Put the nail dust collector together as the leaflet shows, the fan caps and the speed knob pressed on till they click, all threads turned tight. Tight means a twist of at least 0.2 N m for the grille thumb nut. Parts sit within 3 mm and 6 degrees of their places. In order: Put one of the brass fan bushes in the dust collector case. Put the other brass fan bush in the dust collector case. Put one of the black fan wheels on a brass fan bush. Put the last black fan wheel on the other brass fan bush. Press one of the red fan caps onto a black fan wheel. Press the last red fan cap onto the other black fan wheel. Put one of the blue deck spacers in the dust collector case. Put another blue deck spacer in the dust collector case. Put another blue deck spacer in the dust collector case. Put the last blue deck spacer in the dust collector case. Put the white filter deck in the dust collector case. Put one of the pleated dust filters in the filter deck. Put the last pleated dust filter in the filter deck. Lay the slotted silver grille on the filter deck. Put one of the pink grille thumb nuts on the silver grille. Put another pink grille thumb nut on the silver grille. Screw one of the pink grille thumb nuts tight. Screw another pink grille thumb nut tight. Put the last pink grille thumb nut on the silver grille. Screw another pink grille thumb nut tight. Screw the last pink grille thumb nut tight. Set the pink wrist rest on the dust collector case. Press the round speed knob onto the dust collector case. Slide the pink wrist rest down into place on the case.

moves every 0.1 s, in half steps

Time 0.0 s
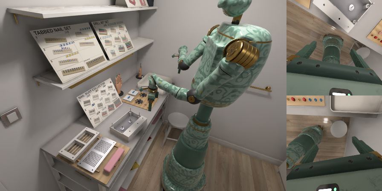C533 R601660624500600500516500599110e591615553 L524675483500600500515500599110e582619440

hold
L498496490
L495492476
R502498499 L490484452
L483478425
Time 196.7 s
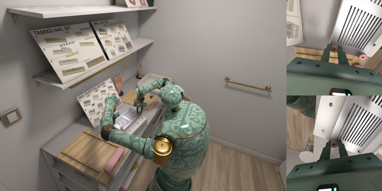C533 R504719517500600500400500505025e560665563 L450719479500600500584500445023e461670408

R501500497500608500500 L503498501499608498500
R501500497500608500500 L503498501499608498500
R501500497498606501500 L503498501500608500500
R501500497498606501500 L503498501500606500500
R501500497500608500500 L503498501500608500500
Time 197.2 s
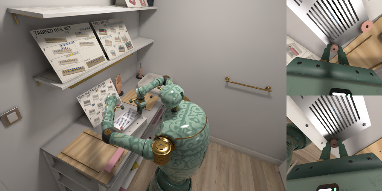C533 R504719516500600500449499586024e560659563 L450719478500600500500500400023e462677409

R501500497499606498500 L503498501500606500500
R501500497497606499500 L503498501500608500500
R502500499498606501500 L504498500500606500500
R504500499500598500500 L504498500500598500500e510530513
R504500499500562500500 L503498501500562500500
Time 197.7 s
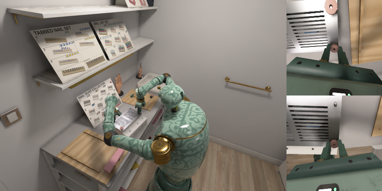C533 R504719517500600500538500593024e560652562 L450719478500600500420500440023e464685411

R503500497500524500500 L503498501500524500500
hold
hold
R502498499500500500500 L502498499500500500500
hold
hold
hold
R502498499500500500500
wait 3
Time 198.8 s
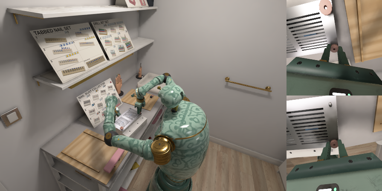C533 R504719517500600500543500590024e560652561 L450719478500600500417500444023e464686411

R502498499500492500511 L502498499500492500511
R502500499500452500500 L502498499500454500500
R501500497500410500500 L502498499502412499500
R501500497500390500500 L502500499502390499500
R502500499500388500500 L502500499502388499500
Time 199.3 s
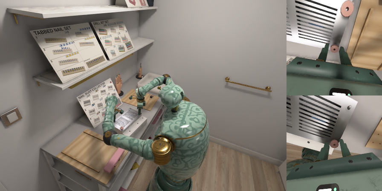C533 R504719516500600500489500599035e560656562 L451719479500600500458500409034e463681410

R502498499500388500500 L502498499500388500500
R502498499500388500500 L502498499500388500500
R500500500500386500500 L499498498500386500500
R500500500501386502500 L499498498502386499500e496476495
R500500500501388502500 L500498500502388499500
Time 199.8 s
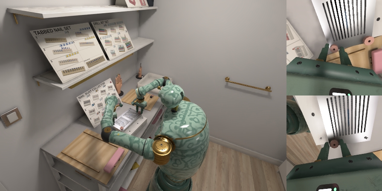C533 R504719516500600500409500541035e560663563 L450719478500600500557500418034e461673408

R502500499500388500500 L502498499500388500500
R502500499500388500500 L502498499501386502500
R502498499501388502500 L502498499501388502500
R502498499501388502500 L499498498500388500500
R500500500500388500500 L499498498502388499500
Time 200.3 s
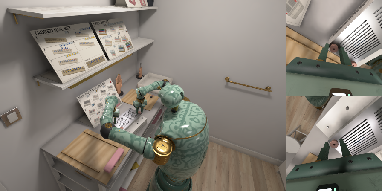C533 R505719516500600500418500442035e560670564 L451719479500600500600500508034e461665408

R500500500500388500500 L502498499502388499500
R500498500501388502500 L502498499500388500500
R502498499501388502500 L502498499501388502500
R502500499500388500500 L502498499503390501500
R501500497500388500500 L500500500503388501500
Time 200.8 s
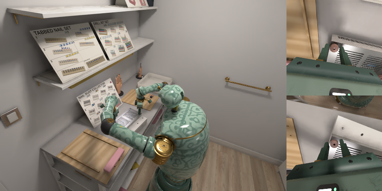C533 R505719516500600499508499400035e559677563 L451719479500600500544500590034e462657408

R499500498501388502500 L499500498500386500500
R500498500501388502500 L501498497500388500500
R503498501500392500500 L502496499503392501500
R502500499502420499500 L502498499503420501500
R500500500502456499486 L500498500500456500486
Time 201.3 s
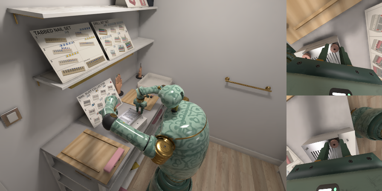C533 R505719516500600500583500444035e558684562 L451719479500600500457500590034e464649410

R499500498500520500500e500502500 L500498500500520500500
R502498499500576500500 L502500499500576500500
R502498499500604500500 L502500499499604498500
R502498499500608500500 L502500499499608498500
R502498499500608500500 L502500499499608498500
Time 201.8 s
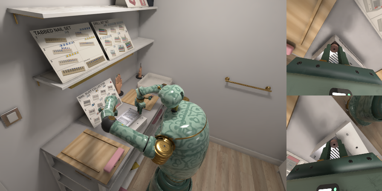C533 R504719516500600500551500414024e558679562 L451719479500600500499500600024e463655408

R502498499500608500500 L502500499500608500500
R502498499500606500500 L502500499500608500500
R502498499500606500500 L502500499500608500500
R502498499500606500500 L502500499497606499500
R502500499500606500500 L502500499497606499500
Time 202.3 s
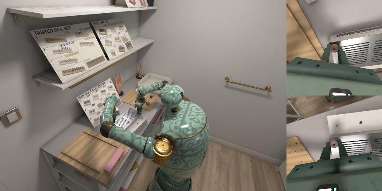C533 R504720516500600500456500410024e559672563 L450719478500600501583500555024e461663407

R502500499500606500500 L502500499500606500500
R502500499500608500500 L502500499500608500500
R501500497500606500500 L502500499499606498500
R501500497500606500500 L503500501497608499500
R501500497500606500500 L503500501500608500500
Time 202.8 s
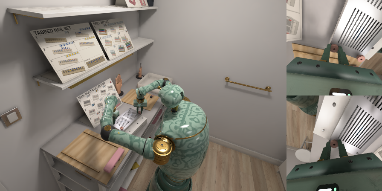C533 R504720516500600500400500496024e560665563 L450719478500600500588500453024e461671408

R501500497500606500500 L503500501500606500500
R501500497498606501500 L503500501499606498500
R501500497498606501500 L503498501499606498500
R501500497500606500500 L504498500500606500500
R501500497499606498500 L504498500500606500500
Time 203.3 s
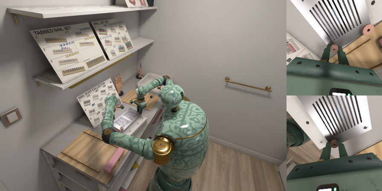C533 R504720516500600501441499581024e560658563 L450719478500600500510500400023e462678409

R501500497500606500500 L504498500500606500500
R501500497500606500500 L504498500499606498500
R501500497498606501500 L504498500499608498500
R501500497498600501500 L504498500500600500500
R502500499500562500500 L504498500500562500500
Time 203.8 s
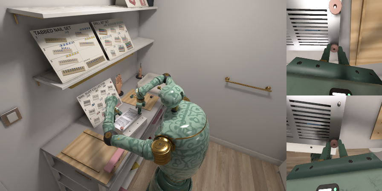C533 R504720516500600500532500595024e560652561 L450719478500600500424500435023e464684411

R501498497500524500500 L504498500500524500500
hold
hold
R501498497500454500511 L502498499500454500511
R502498499500408500500 L502498499500408500500e493480494
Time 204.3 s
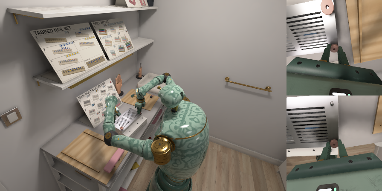C533 R504720516500600500531500595025e560652561 L450719478500600500425500434032e464684411

R500498500500388500500 L502498499500388500500
R500500500500384500500 L502500499502384499500
R500500500500384500500 L502500499502384499500
R502500499500386500500 L502498499500386500500
R502498499500388500500 L500496500500388500500
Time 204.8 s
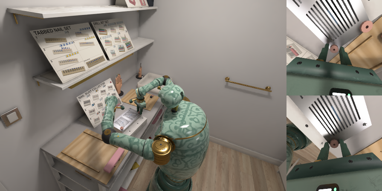C533 R505720516500600500434500575035e560659563 L451719478500600500519500402034e462677409

R500498500500388500500 L500498500501388502500
R500500500501388502500 L501500497501388502500
R500500500501386502500 L502498499502386499500
R502498499500386500500 L500498500502386499500
R502498499500388500500 L499498498500388500500
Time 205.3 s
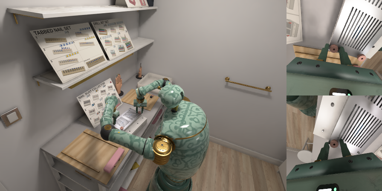C533 R505719516500600500402500481035e560666563 L451719479500600500594500467034e461668407

R500500500500388500500 L499498498500388500500
R500500500501386502500 L502498499502386499500
R501500497501388502500 L502498499503388501500
R502500499500388500500 L502498499501388502500
R502498499500388500500 L502498499500388500500
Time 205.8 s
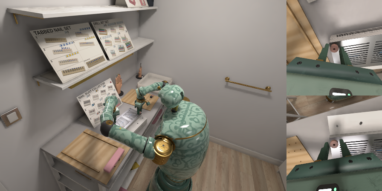C533 R505720516500600500467500406035e559673563 L451719478499600500576500565034e461660408

R500498500500388500500 L500498500502388499500
R499500498500388500500 L499498498502388499500
R502500499500388500500 L501500497500388500500
R502500499500388500500 L502500499501388502500
R502500499501394502500e497536493 L502498499501394502500
